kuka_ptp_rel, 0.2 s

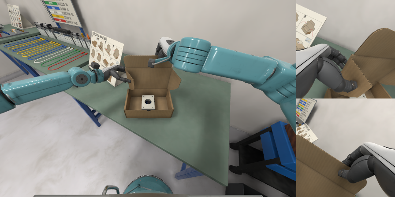R joints 97 31 -78 117 25 -80 86, 589 -44 1091, 52 22 -82, 84 0 54, 0, tips 17 40 123, 23 52 126, 5 52 125. L joints 88 51 -90 97 91 -14 62, 605 101 982, 1 -88 -47, -100 -1 0, 47, tips 14 -16 124, 21 -77 125, 4 -77 126. Torso joints 251. Base. Head 0 49. Camera 168 0 1303, 66 0 -75, 0 -100 0

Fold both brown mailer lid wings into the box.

R: PTP_REL {A1 -3.37, A2 0.93, A3 -3.03, A4 4.31, A5 -13.07, A6 -0.86, A7 3.79}
R: SET_thumb({thumb_x -0.4, thumb_y -0.9, thumb_z 0.4})
R: SET_index({index_x 0.1, index_y -0.6, index_z -1.3})
L: PTP_REL {A1 -0.04, A2 0.00, A3 0.07, A4 -0.04, A5 0.17, A6 -0.04, A7 -0.19}
L: GRIP(45.7)
